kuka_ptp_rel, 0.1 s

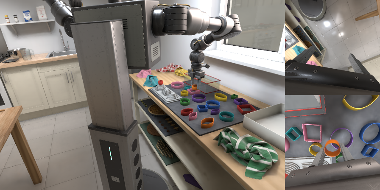R joints 81 39 -112 96 -63 -10 4, 492 -304 101, 0 0 -100, -62 -79 0, 47. L joints -7 132 11 112 -72 38 125, 380 507 499, 0 0 -100, 0 100 0, 110. Torso joints 850. Base. Camera -730 -452 589, 83 38 -40, 39 -92 -8

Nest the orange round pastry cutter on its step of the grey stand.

R: PTP_REL {A1 0.66, A2 -3.30, A3 -0.21, A4 -1.04, A5 -0.44, A6 0.77, A7 3.01}
R: GRIP(41.5)
L: PTP_REL {A1 0.04, A2 0.02, A3 -0.02, A4 -0.04, A5 -0.03, A6 0.04, A7 -0.06}
